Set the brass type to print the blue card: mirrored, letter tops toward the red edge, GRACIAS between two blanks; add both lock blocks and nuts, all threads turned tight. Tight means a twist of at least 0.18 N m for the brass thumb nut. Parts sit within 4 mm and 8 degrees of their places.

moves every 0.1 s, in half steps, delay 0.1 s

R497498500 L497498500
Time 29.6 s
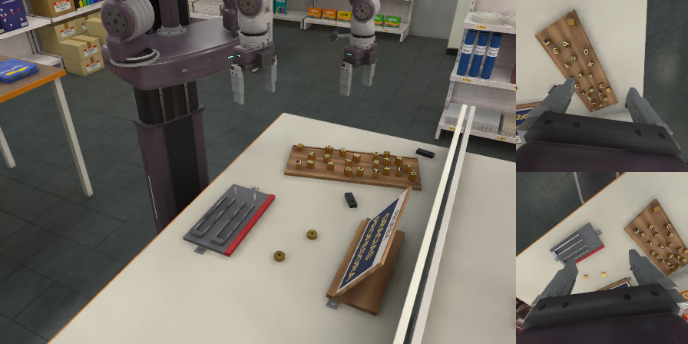C535 R495614499501600500575500567094e452503513 L569631545500600500575500567094e534516563

B504497502
B513490506
R498500497 B525481512
B536473516
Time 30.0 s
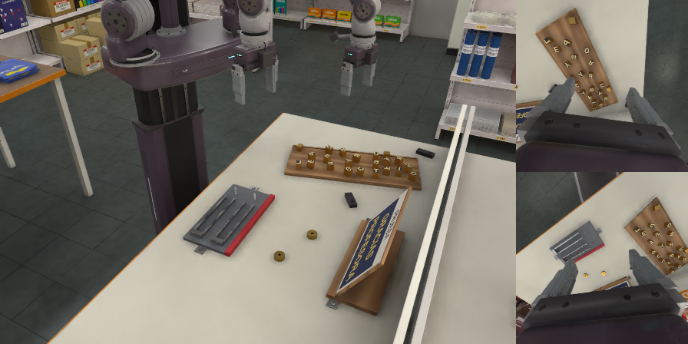C535 R497613495501600499573500568094e454503506 L570630542500600499573501568094e534516558

B542468519
B543467520
B540471518
B532477514
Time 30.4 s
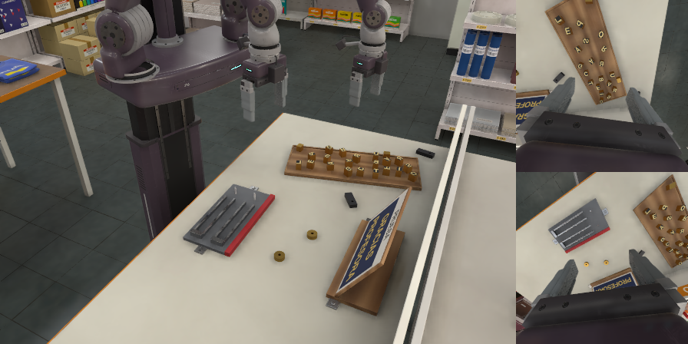C535 R503614472501600500569499572094e459503485 L573631524500600500569500572094e537516541

B520485510
B507494504
hold
hold
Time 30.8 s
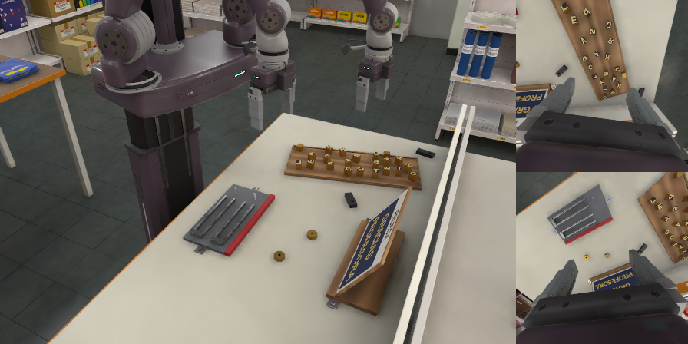C535 R505614468501600500568500573094e461503479 L574631521500600500568500573094e537515536

hold
hold
L500500493
hold
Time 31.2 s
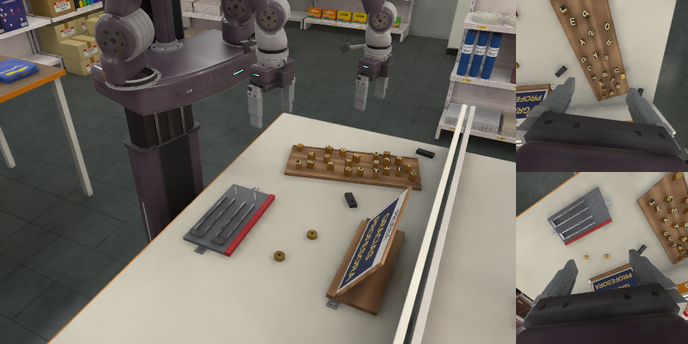C535 R506614468501600500568500573094e461503479 L575631521500600500568500573094e538516536

hold
hold
hold
R490500492 L501502502500504500500
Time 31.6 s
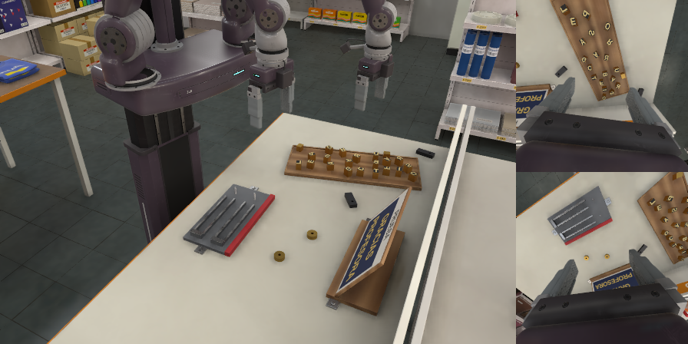C535 R505614469501600500568500573094e461503479 L574631521500600499568500573094e538516536

R480504482501500502500 L507510503501510502500
R457508465 L515528509501522502500
R435514448 L525546518500534500479
R423520439 L534564524499546498500
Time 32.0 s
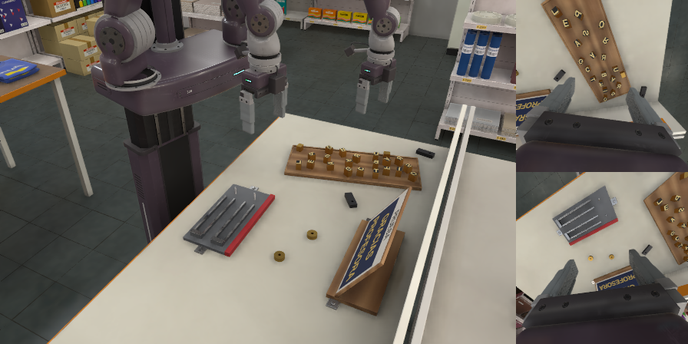C535 R495617460500600500568499573094e458502475 L579639524499600500582501558073e543521537

R419522437 L540576527499552498478
R418524435 L544582529499556498500
R419526433 L544584529499556498497
R417526434 L544584529501556497500
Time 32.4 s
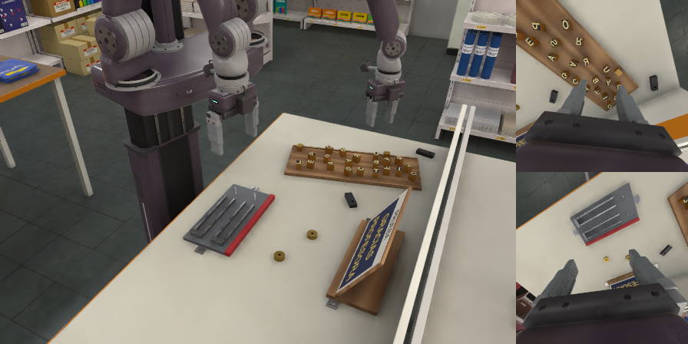C535 R480622447500600501568499573094e453503466 L588655529499600500597501525051e554538539

R417526434 L543580528501554497500
R417526434 L539568525499550498500
R419526433 L531554521499542498500
R417526434498500501500 L521534515500528496500
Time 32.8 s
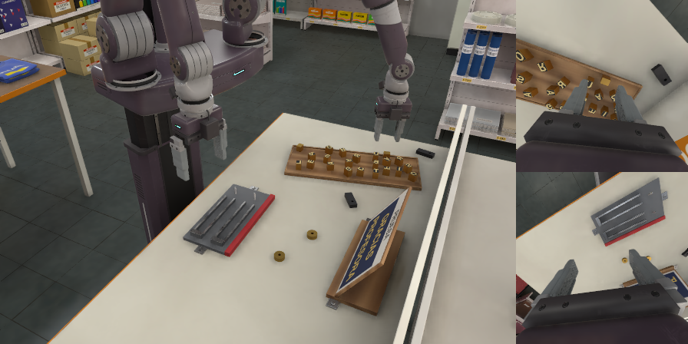C535 R463628432500600501568499573094e446506454 L597671535498600500599502488051e561554542

R417526434 L510516508500514496500
R416526432 L502504503
R418526431
R418526431
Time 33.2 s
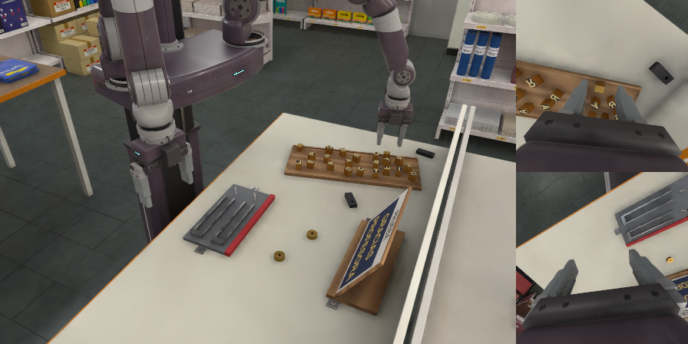C535 R445633418500600501568499573094e437511442 L598673536500600500598500482051e562556543

R419526433498500501500
R419526433
R419528433
R419526433
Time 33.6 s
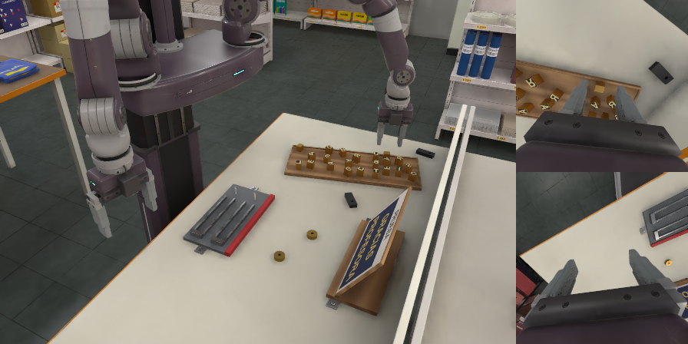C535 R428639403501600501568499573094e426519432 L598673536500600500598500482051e562556543

R419526433
R422522435
R428518441
R449510459498500501500
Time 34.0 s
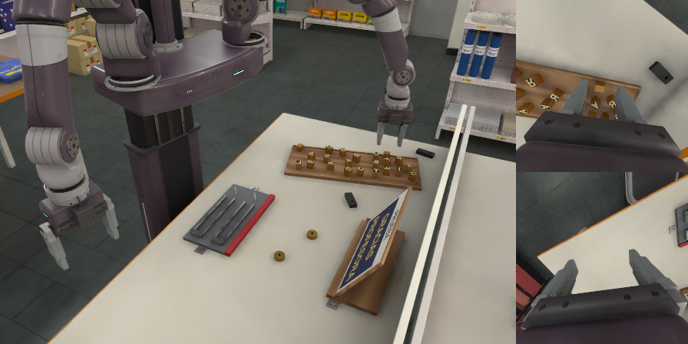C535 R412645389500600501568499573094e415527424 L598673536500600500598500482051e562556543

R471504476
R488500491
L501500502
hold
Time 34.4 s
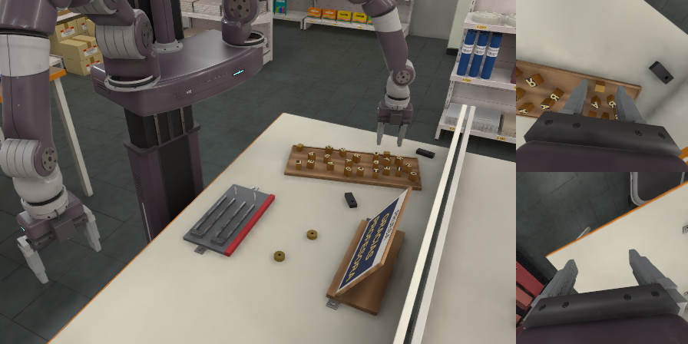C535 R408645386500600500568500573094e413529423 L598673536500600500598500482051e562556543

hold
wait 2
R498498501
L497496502
hold
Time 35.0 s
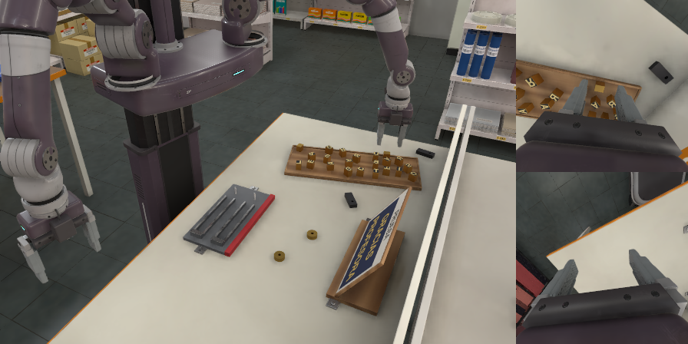C535 R408645386500600500568500573094e413529423 L598673536500600500598500482051e562556543

hold
hold
L498500501500502500478
L498504501
L498506501500504500500
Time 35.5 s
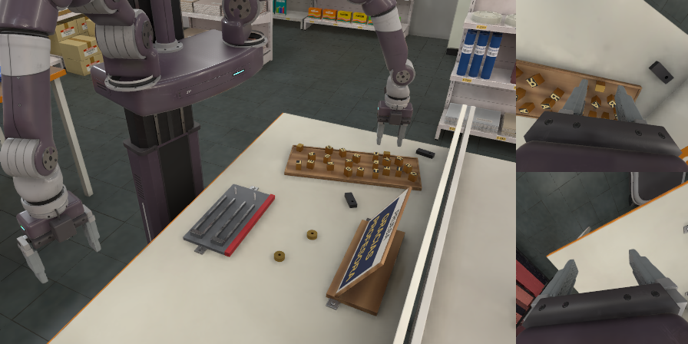C535 R408645386500600500568500573094e413529423 L598673536500600500598500481036e562556543

L498506501
L500508500500504500500
L500510500500504500500
L498510501500504500500
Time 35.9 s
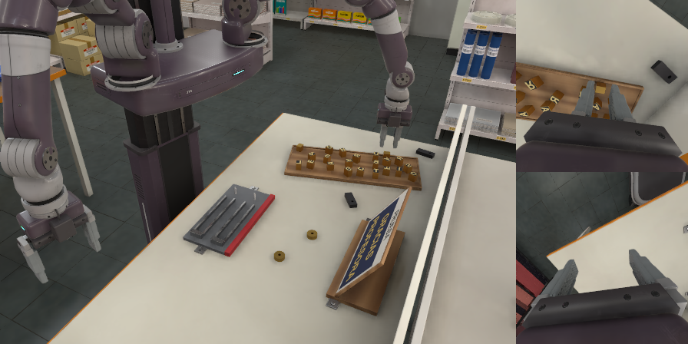C535 R408645386500600500568500573094e413529423 L598675535500600500598500479029e562559543

L497510502
L498508501500502500500
L500508500
L498510501
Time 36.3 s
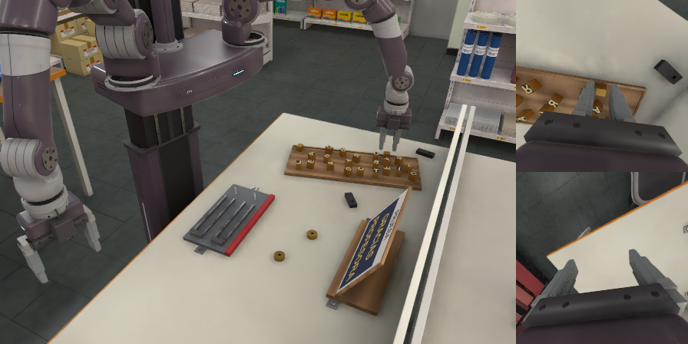C535 R408645386500600500568500573094e413529423 L598677535500600500597500477029e562561543

L498510501
L498510501
L499510503
L499508503
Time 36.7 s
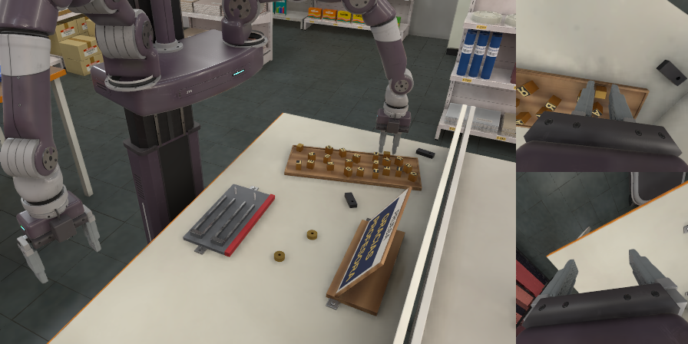C535 R408645386500600500568500573094e413529423 L598680535500600500597500477029e563563542

hold
L498500501
hold
hold
L500498500500500500471
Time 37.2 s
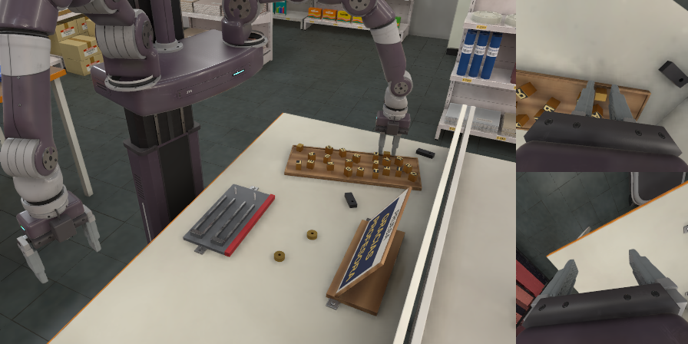C535 R408645386500600500568500573094e413529423 L598681535500600500597500477029e563564542

hold
hold
hold
L499496503
L499484503
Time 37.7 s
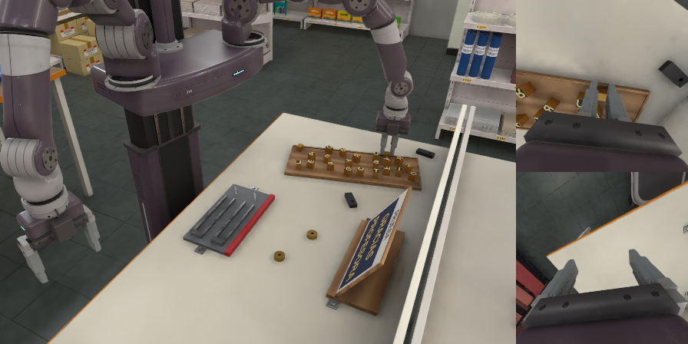C535 R408645386500600500568500573094e413529423 L598681535500600500597500477019e563564542

L498470501
L498458501
L492456498
L479464489498502501500
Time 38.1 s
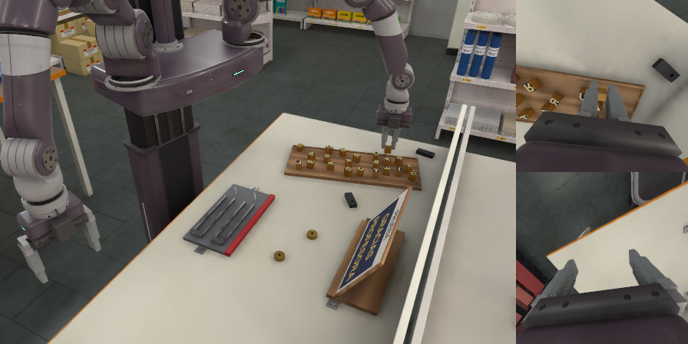C535 R408645386500600500568500573094e413529423 L597673535500600500597500477019e562556542

L462478472
R498498501 L437490452500504500500
R498498501 L415496438500506500500
L403498430500506500500
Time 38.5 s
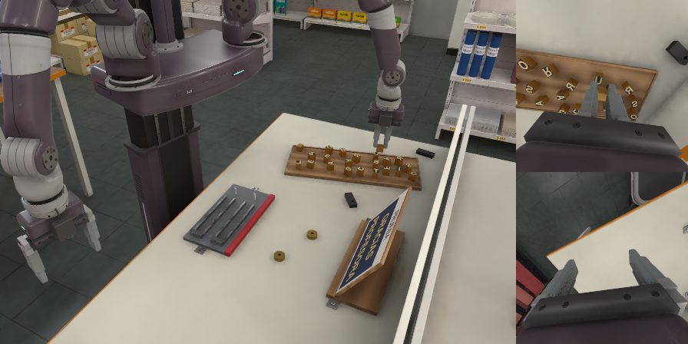C535 R408645386500600500568500573094e413529423 L585670525501600500597499474019e557549534

L399498428
L398498426499504503500
L399498428499506503500
L399498428498508501500
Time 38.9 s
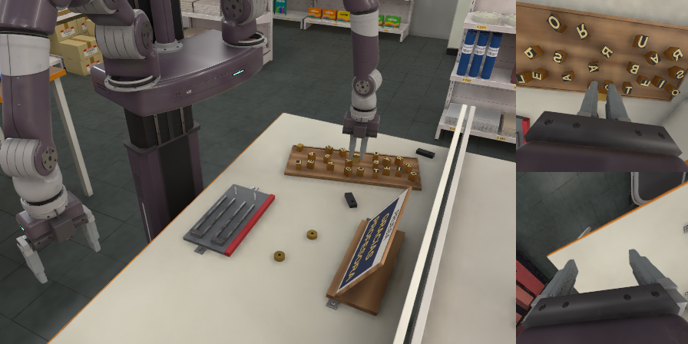C535 R408645386500600500568500573094e413529423 L563670509500600501596500470019e547546519

L399498428498506501500
L398498426498506501500
L399500428498506501500
L399500428498506501500
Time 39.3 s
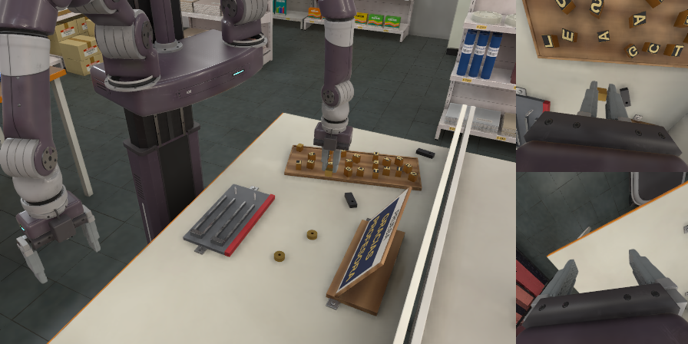C535 R408645386500600500568500573094e413529423 L541670493501600500594499466019e532544504

L401498427
L403498426501506502500
L403498426500506500500
L400498425498506501500
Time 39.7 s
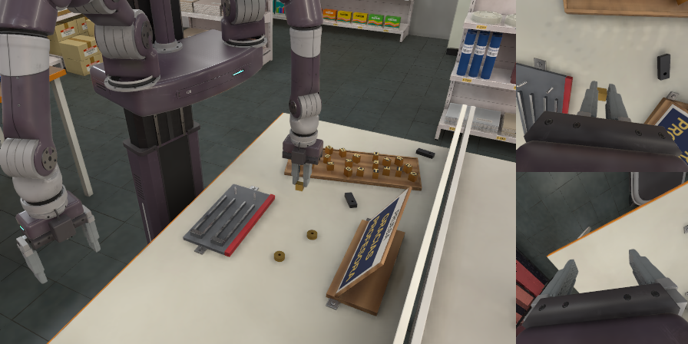C535 R408645386500600500568500573094e413529423 L516670475501600500592499462019e513545491

L400498425498506501500
L400498425498506501500
L400500425498506501500
L400498425499506503500
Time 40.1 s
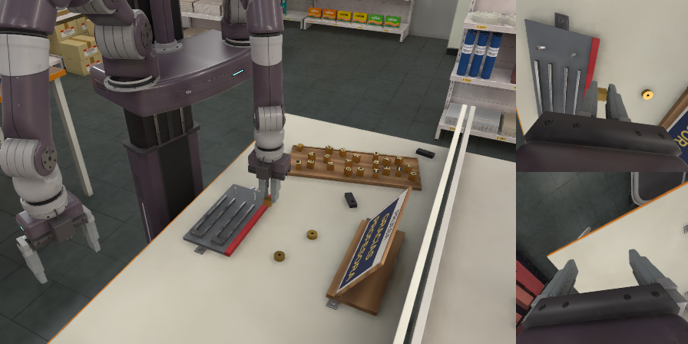C535 R408645386500600500568500573094e413529423 L497670460501600500591499458019e495547485

L402500429499504503500
L412504434498504501500
L430510447498504501500
L456512466
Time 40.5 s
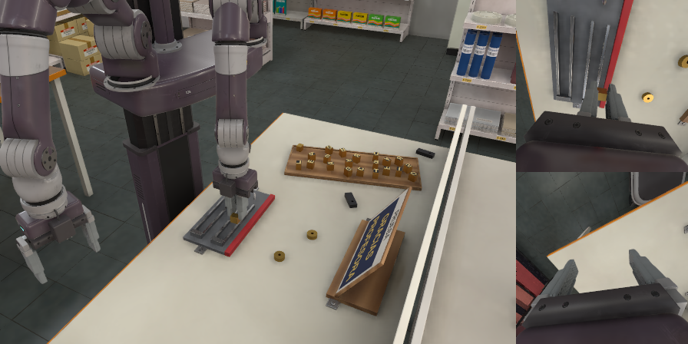C535 R407645386500600500568500573094e413529423 L478671447501600501589500455019e481554481

L479510485
L493506497
L498500501
hold
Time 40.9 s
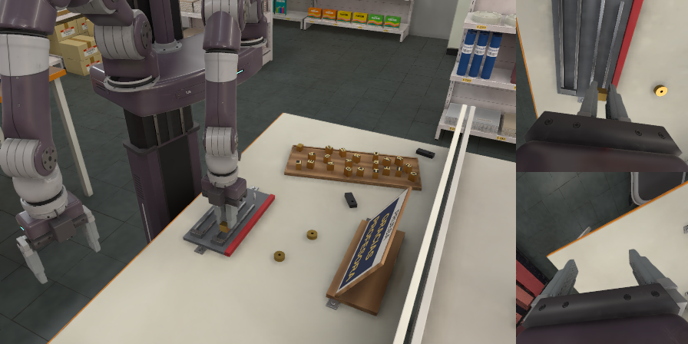C535 R408645386500600500568500573094e413529423 L476673444500600500589500455019e480556481

hold
L490500499
L482504497
L486510499
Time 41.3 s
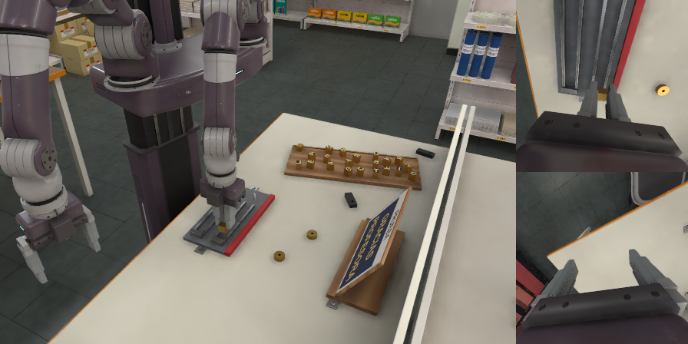C535 R408645386500600500568500573094e413529423 L474674444500600500589500455019e478557481

L494514501
L499516503
L501520502
L500518500
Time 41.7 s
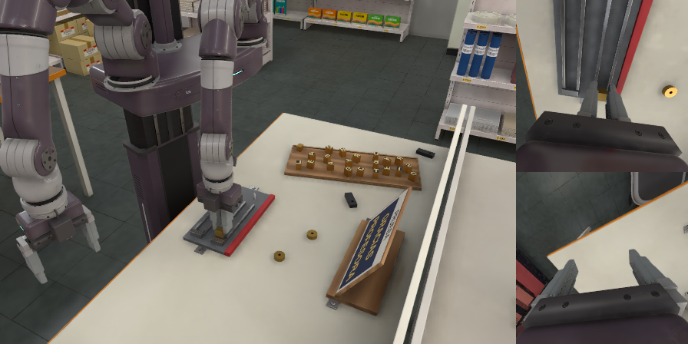C535 R408645386500600500568500573094e413529423 L473678443500600500589500455019e478561480

L497514499
L496508498
L496504498
L498500497
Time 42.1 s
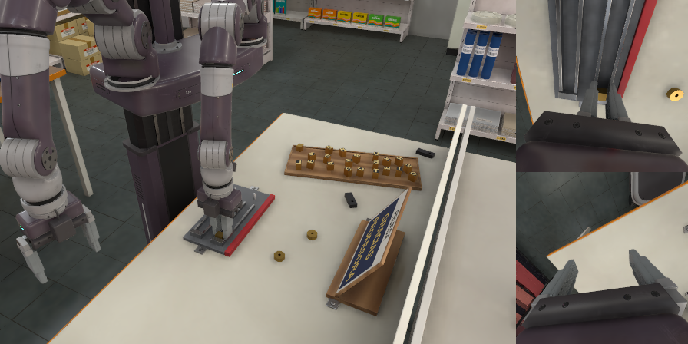C535 R408645386500600500568500573094e413529423 L473680443500600501589500455019e478564480

hold
L498500497
hold
L499498503500500500500
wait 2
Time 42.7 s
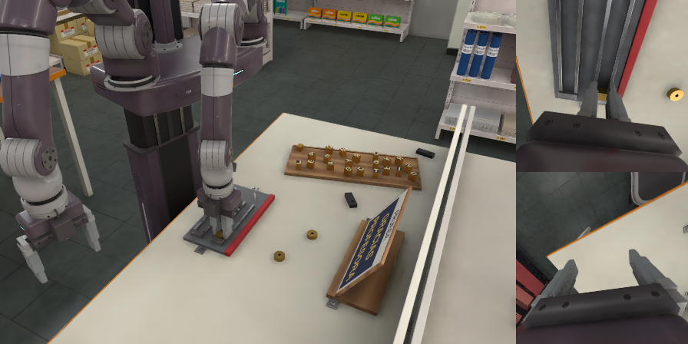C535 R408645386500600500568500573094e413529423 L473680443500600501589500455019e478564480

hold
L499498503
hold
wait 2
L499498503500500500510
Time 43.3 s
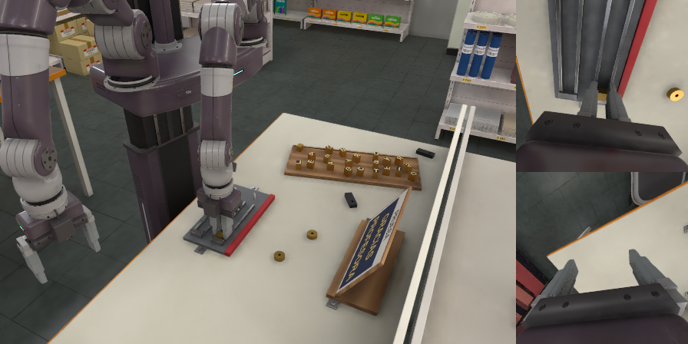C535 R408645386500600500568500573094e413529423 L473680443500600501589500455019e478564480

L498498501
L499500498498500501500
L498500497
L500498500
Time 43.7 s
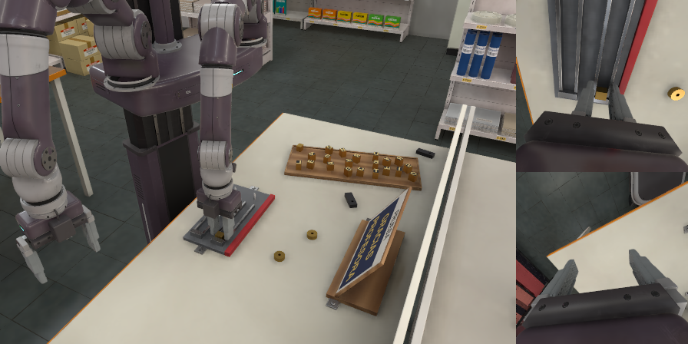C535 R408645386500600500568500573094e413529423 L472680442500600501589500455029e478564480

L501488502
L501478502
L500470504
L504464507499496498500
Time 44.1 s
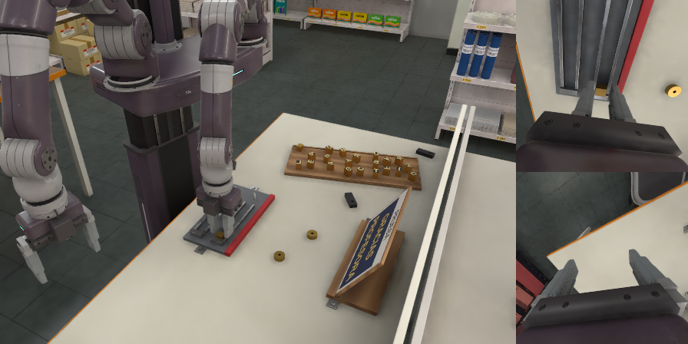C535 R408645386500600500568500573094e413529423 L472676442500600500589500455029e478560480

L520468518499482498500
L543482535500466500522
L565494552500448500500
L583498566500432500500
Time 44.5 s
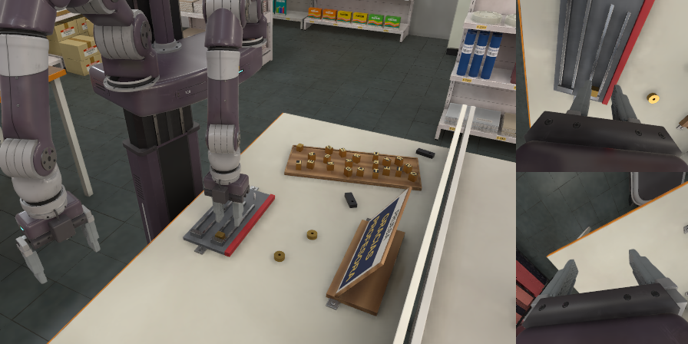C535 R407645386500600500568500573094e413529423 L481672449500600499598500478051e483553482

L593498572500422500500
L597498577502420499500
L596498575502420499500
L596498575502420499500
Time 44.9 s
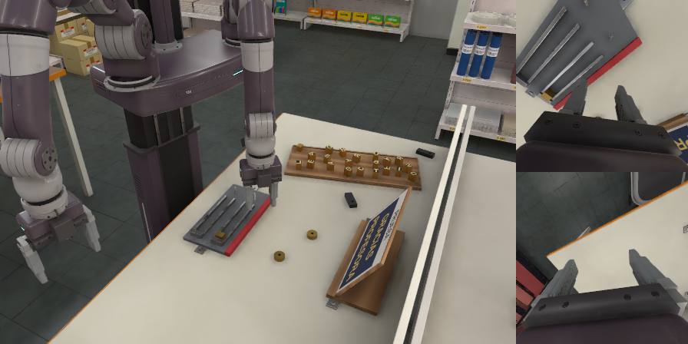C535 R408645386500600500568500573094e413529423 L502672464500600500593500536051e499548486

L598500576502418499500
L598500576500418500500
L598498576500418500500
L597498577502420499500
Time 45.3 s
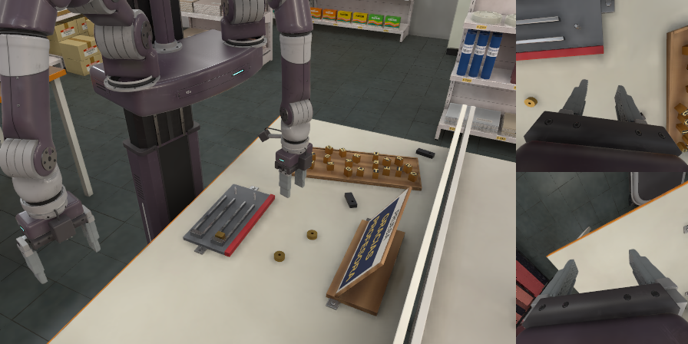C535 R408645386500600500568500573094e413529423 L523672480499600500555501583051e518547494

L597500577501420497500
L596500575501420497500
L598500576502418499500
L600500575502420499500
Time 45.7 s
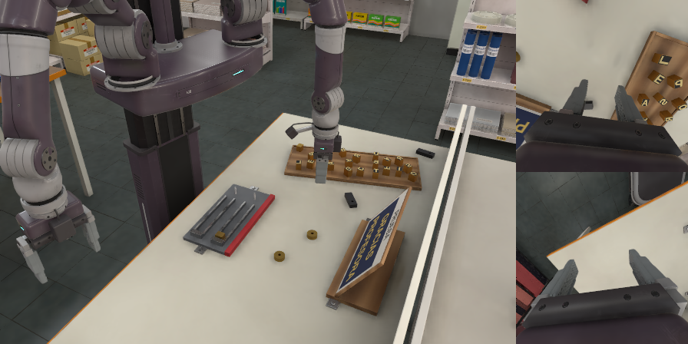C535 R408645386500600500568500573094e413529423 L545672496500600500497500600051e536546506

L592502570500426500500
L582508560500434500500
L559512546502452499500
L534512528501472497500
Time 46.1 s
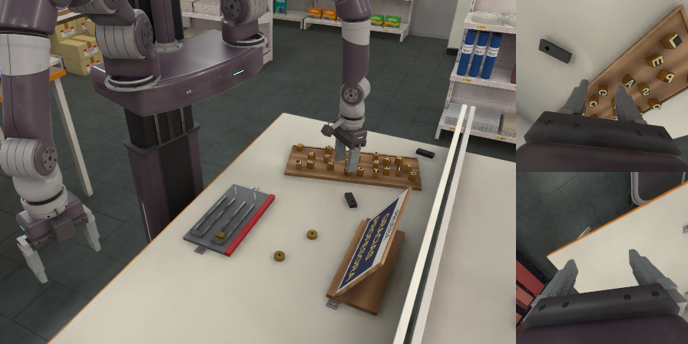C535 R408645386500600500568500573094e413529423 L562674508499600500451500587051e548549518

L515510512501488497500
hold
L501500502
hold
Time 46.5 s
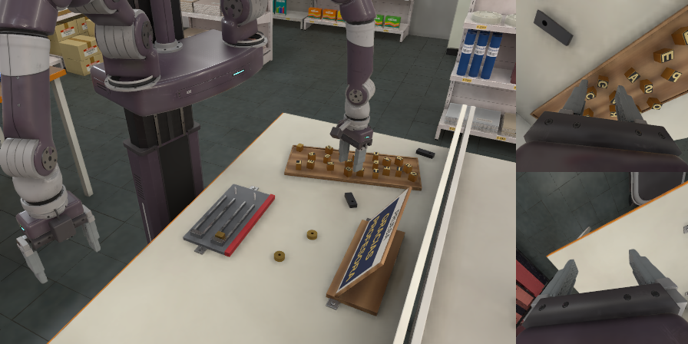C535 R408645386500600500568500573094e413529423 L564675510500600500446500584051e549550519

hold
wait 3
L502500503
hold
L499498503
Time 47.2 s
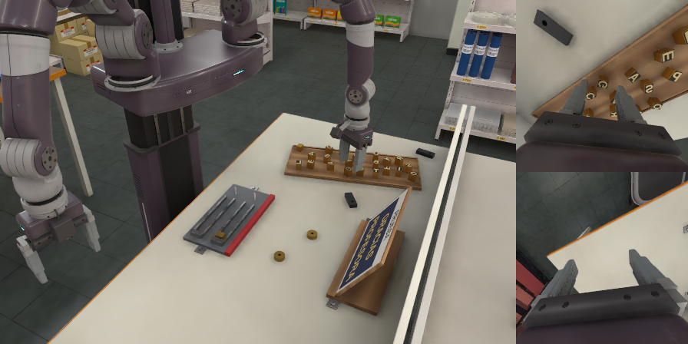C535 R408645386500600500568500573094e413529423 L564675510500600500447500585051e549551520

hold
L498498501500500500478
L498500501
L497502502
L496502500
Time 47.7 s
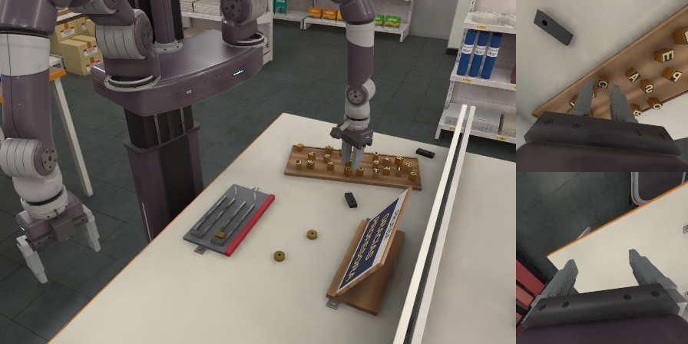C535 R408645386500600500568500573094e413529423 L564675510500600500447500584029e549551519

L496502500500502500500
L496502500
L496504500
hold
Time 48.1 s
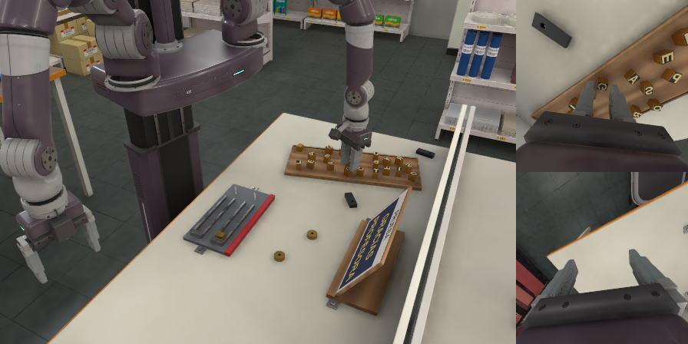C535 R408645386500600500568500573094e413529423 L563676509500600500447500585029e549551519

L498504501
L498512501
L499518503
L499516503
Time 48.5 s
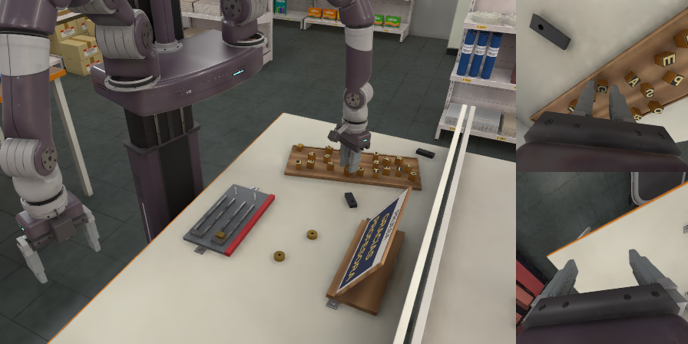C535 R408645386500600500568500573094e413529423 L562678509500600500447500585029e549554518

L501510502
L499506503
hold
hold
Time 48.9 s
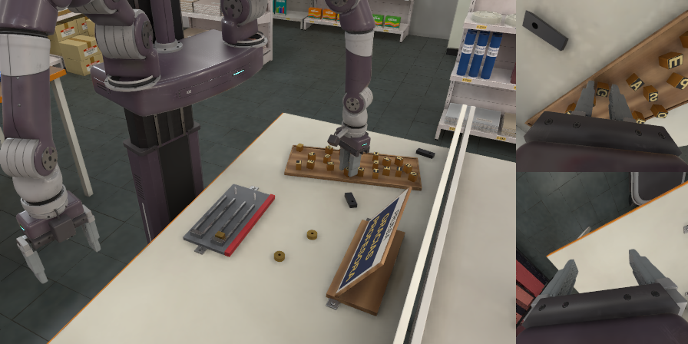C535 R408645386500600500568500573094e413529423 L562681509500600500447500585029e549556518

L499498503500502500471
hold
hold
hold
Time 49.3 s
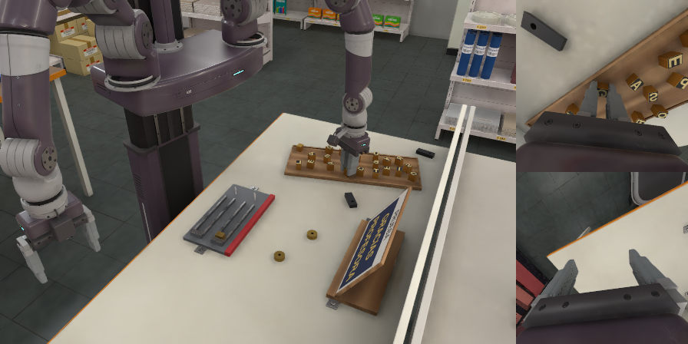C535 R408645386500600500568500573094e413529423 L562681509500600500448500585019e549556518

L501496502
L501486502
L498472501
L497460502
L494456499500498500500
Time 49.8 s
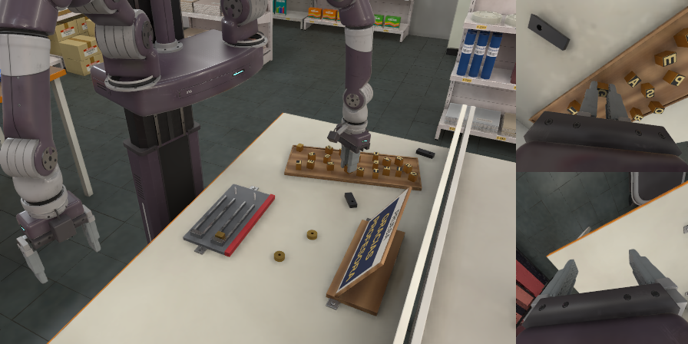C535 R408645386500600500568500573094e413529423 L562674509500600500448500585019e548550519

L480464487500496500500
L460478473500492500500
L439490458498490501500
L424496446498486501500
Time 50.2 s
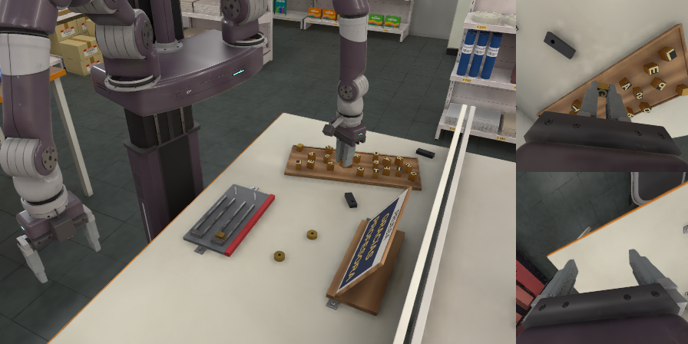C535 R408645386500600500568500573094e413529423 L554670503501600500443500582019e542545513

L416498444500486500500
L415498442500486500500
L415500442500484500500
L418500443500484500500
